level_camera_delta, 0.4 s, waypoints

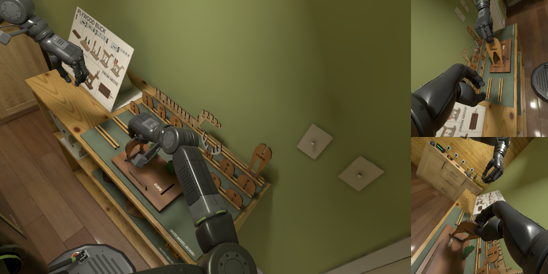R -126 622 494, -26 92 30, -68 -39 62, 1, tips 15 38 124, 23 54 125, 6 54 126, -10 43 56, -22 42 51. L -344 549 643, 0 100 0, -99 0 15, 14, tips 15 -32 124, 23 -61 126, 7 -62 126, -10 -40 66, -22 -39 60. Base. Camera 1703, 11 76 64, 99 -14 0

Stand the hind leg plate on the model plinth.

R465492533477501476499t501511496i500496499m500494497r500500499l500500500 L499500501500500500501t500501500r500500499l501500499 B500500500
